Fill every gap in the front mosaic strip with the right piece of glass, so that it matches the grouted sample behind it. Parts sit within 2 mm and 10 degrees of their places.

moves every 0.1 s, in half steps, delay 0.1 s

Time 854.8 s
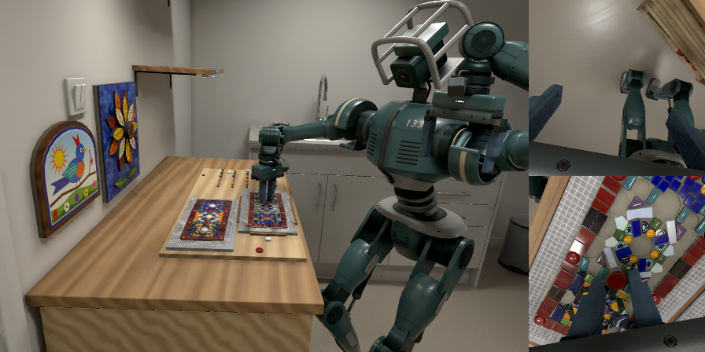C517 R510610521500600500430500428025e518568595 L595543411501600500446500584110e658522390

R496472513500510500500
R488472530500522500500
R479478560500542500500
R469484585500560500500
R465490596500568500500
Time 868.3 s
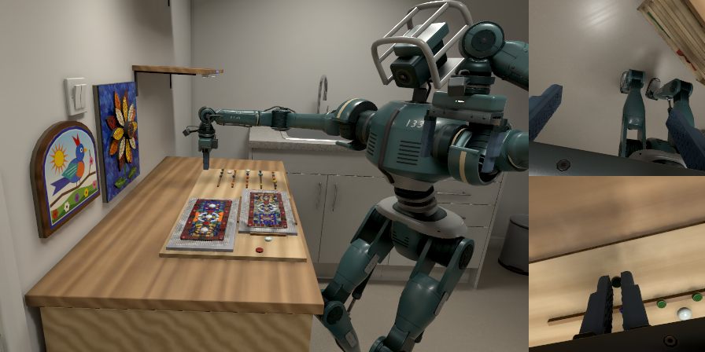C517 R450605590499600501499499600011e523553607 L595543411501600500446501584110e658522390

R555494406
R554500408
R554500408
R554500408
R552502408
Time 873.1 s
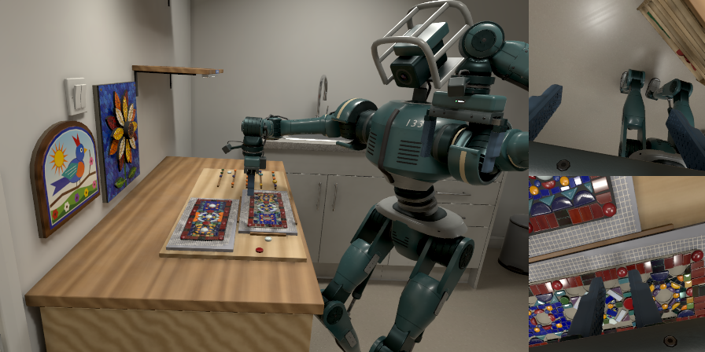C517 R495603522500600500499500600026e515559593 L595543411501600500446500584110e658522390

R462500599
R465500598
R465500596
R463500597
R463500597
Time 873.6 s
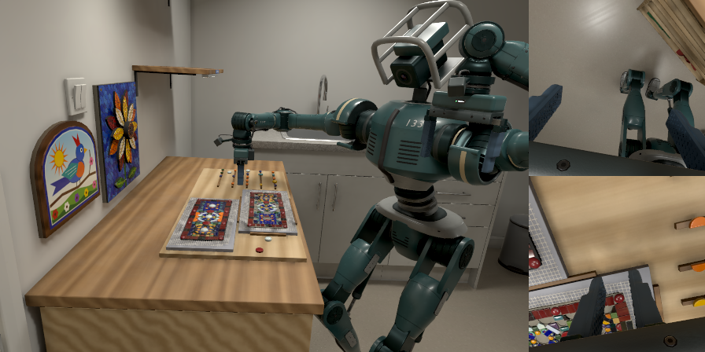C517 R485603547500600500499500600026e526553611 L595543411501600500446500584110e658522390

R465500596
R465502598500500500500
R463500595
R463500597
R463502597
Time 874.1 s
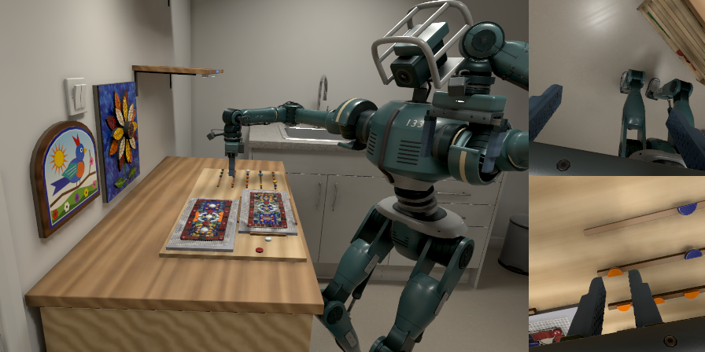C517 R475603573501600500499500600026e534547619 L595543411501600500446500584110e658522390

R465506596499500502500
R466508594
R471512579
R477512560
R484510537
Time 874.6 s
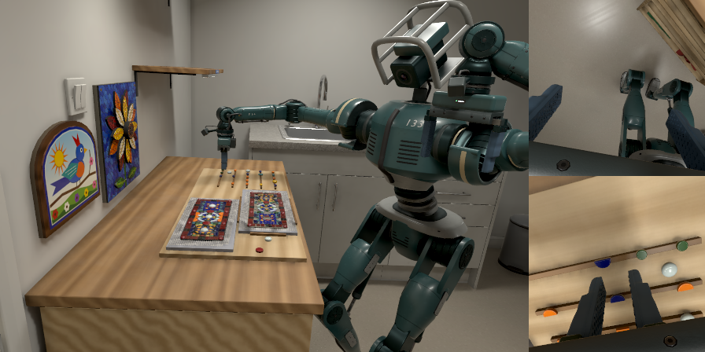C517 R466605598500600499499501600026e537546621 L595543411501600500446500584110e658522390

R491506520
R498504508
hold
hold
R500500500
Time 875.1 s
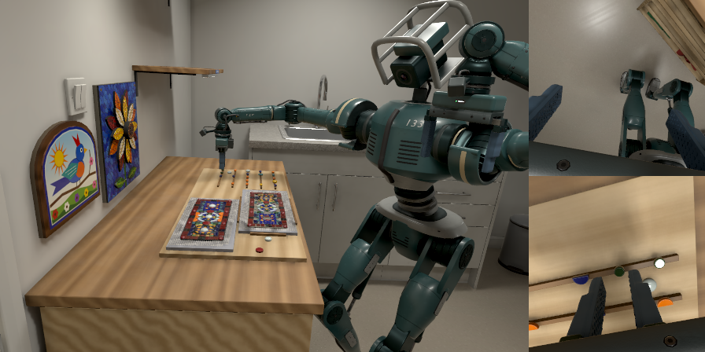C517 R464606604500600500499500600026e537546621 L595543411501600500446500584110e658522390

R500502500500500500496
R499514504
R499526504
R499526504502500501500
R499518502
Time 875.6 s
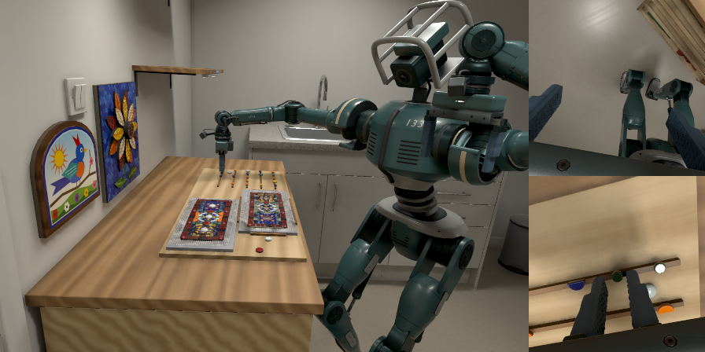C517 R463610604500600500499500600022e536546621 L595543411501600500446500584110e658522390

R500510500
hold
hold
R498500499500500500478
hold
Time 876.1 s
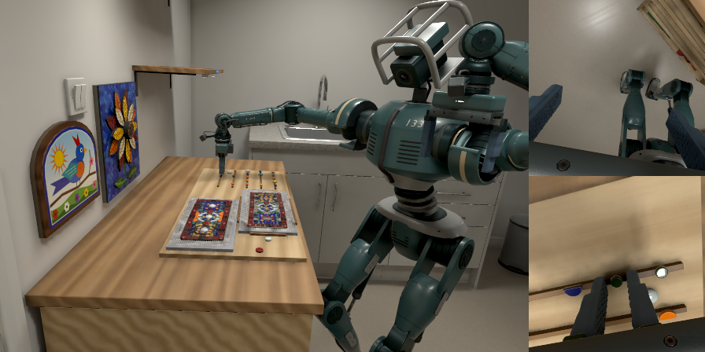C517 R463612604500600501499499600018e536547621 L595543411501600500446500584110e658522390

R500500500
hold
hold
hold
R500488500
R501476498
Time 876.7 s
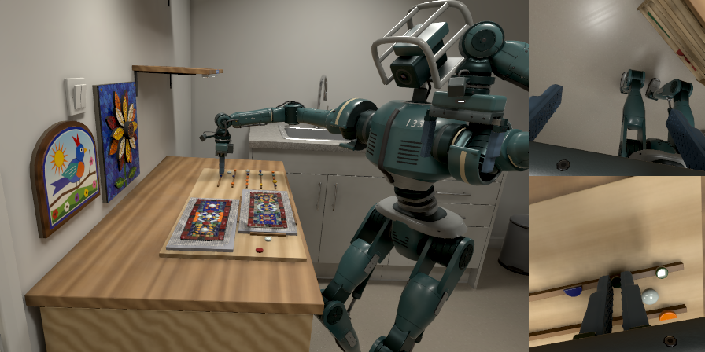C517 R463612604500600501499499600011e536547621 L595543411501600500446500584110e658522390

R508468488
R517468474
R533472450501500498500
R546478427
R554488414
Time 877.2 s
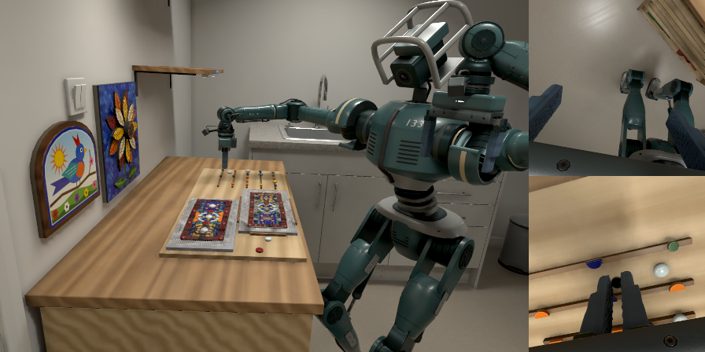C517 R468604597500600501499499600011e538545622 L595543411501600500446501584110e658522390

R555496413
R554500414
R553500414
R553500414
R553502414
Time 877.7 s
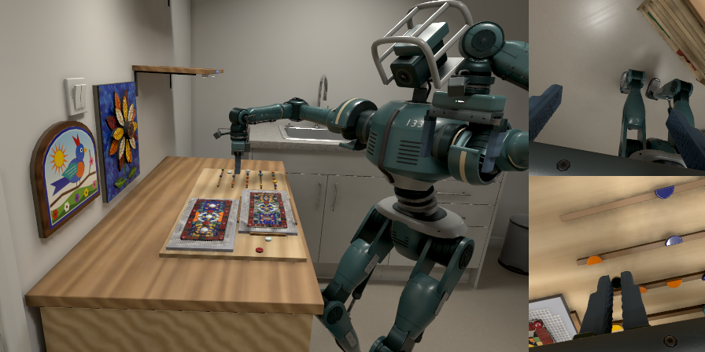C517 R483603574500600501499499600011e540543623 L595543411501600500446501584110e658522390

R554502414500500500500
R554500414
R553500414
R553500414e456524465
R553500414e454522458
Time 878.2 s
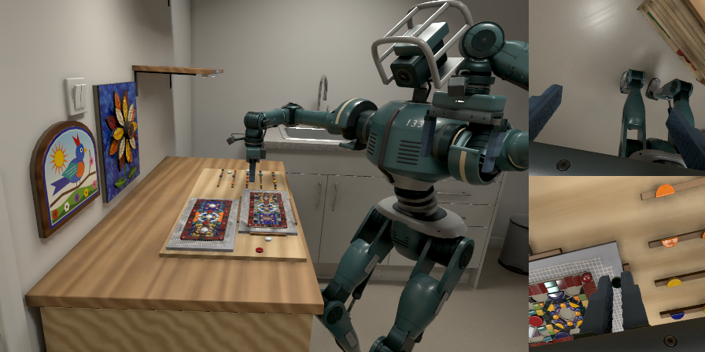C517 R498603551500600501499499600011e533549618 L595543411501600500446501584110e658522390

R553500414
R554504416
R552504416
R544504428500500500500
R532504445
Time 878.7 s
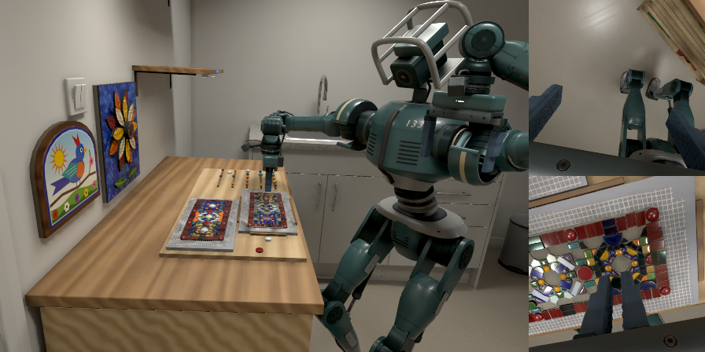C517 R512604528500600501499499600011e521556604 L595543411501600500446501584110e658522390

R521504467
R512504481
hold
hold
hold
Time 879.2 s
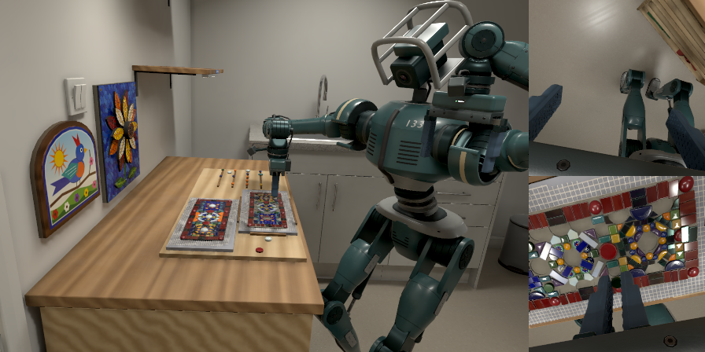C517 R516604522500600501499499600011e516560596 L595543411501600500446500584110e658522390

hold
R501510498
R501520496
R501524496
R501522496498500499500
R501516498
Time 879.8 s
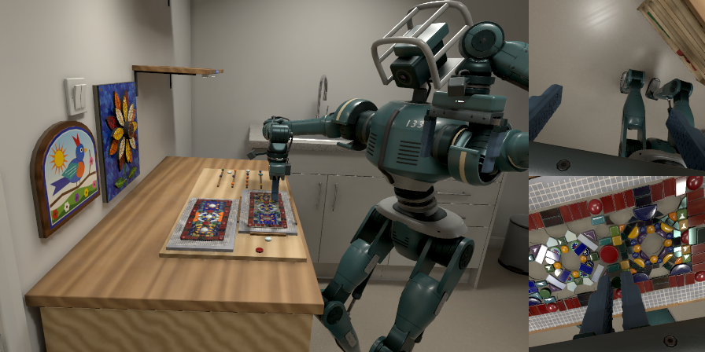C517 R516609521500600500499500600011e516561596 L595543411501600500446500584110e658522390

R500510500
R500506500
R500504500
hold
R500502500
hold
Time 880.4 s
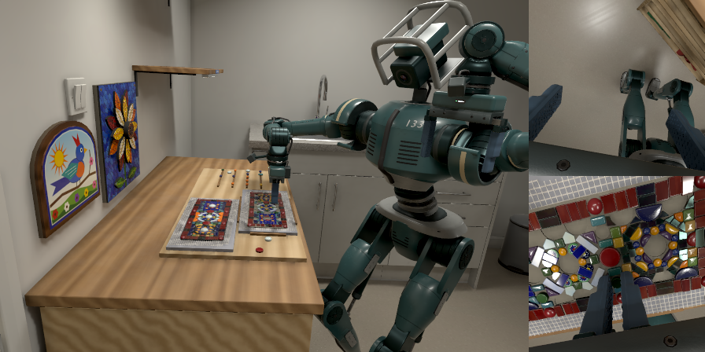C517 R516610521500600500499500600011e517562596 L595543411501600500446500584110e658522390

hold
R500500500500500500510
R500500500500500500507
hold
hold
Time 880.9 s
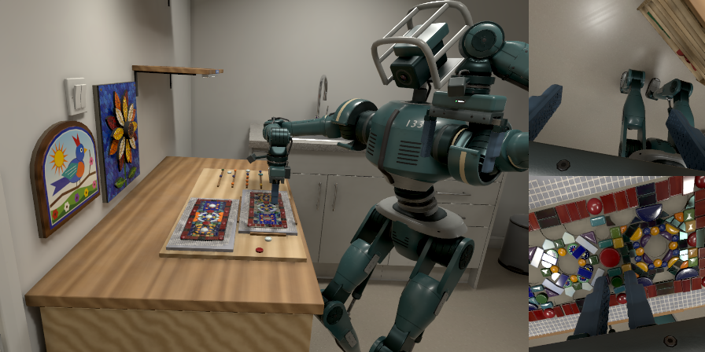C517 R516611521500600500499500600018e517562596 L595543411501600500446500584110e658522390

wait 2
R500488500
R499478502500500500508
R493472515
R484472531
R469478559
R454484584
